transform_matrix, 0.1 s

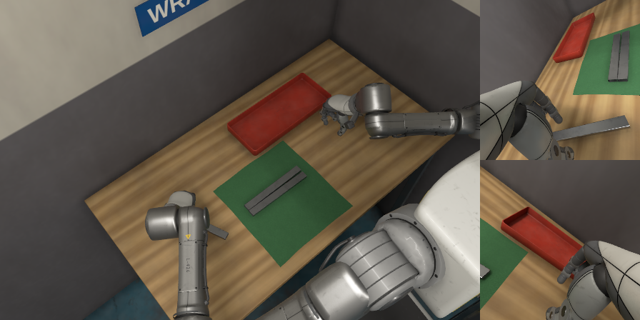R 555 -108 124, -5 -1 -100, 99 15 -5, 25, tips 14 22 134, 17 80 136, 6 47 80, -11 43 71. L 524 412 94, 0 0 -100, -79 61 0, 25, tips 14 -22 134, 16 -80 136, 7 -47 80, -11 -44 71. Base. Camera -31 541 1269, 47 -25 -85, -51 -86 -3
right matrix: -0.146 0.988 -0.054 0.555 0.989 0.146 -0.005 -0.108 0.002 -0.054 -0.999 0.124; gripper: 0.025; thumb: 0.014 0.022 0.134; index: 0.017 0.080 0.136; middle: 0.006 0.047 0.080; ring: -0.011 0.043 0.071
left matrix: -0.613 -0.790 -0.005 0.524 -0.790 0.613 0.002 0.412 0.001 0.005 -1.000 0.094; gripper: 0.025; thumb: 0.014 -0.022 0.134; index: 0.016 -0.080 0.136; middle: 0.007 -0.047 0.080; ring: -0.011 -0.044 0.071
base: 0.000 0.000 0.000

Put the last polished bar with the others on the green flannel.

right matrix: -0.145 0.989 -0.016 0.559 0.989 0.145 -0.003 -0.151 -0.001 -0.016 -1.000 0.131; index: 0.016 0.080 0.136
left matrix: -0.729 -0.684 0.000 0.536 -0.684 0.729 -0.001 0.403 0.000 -0.001 -1.000 0.086; middle: 0.006 -0.047 0.079; ring: -0.011 -0.044 0.070
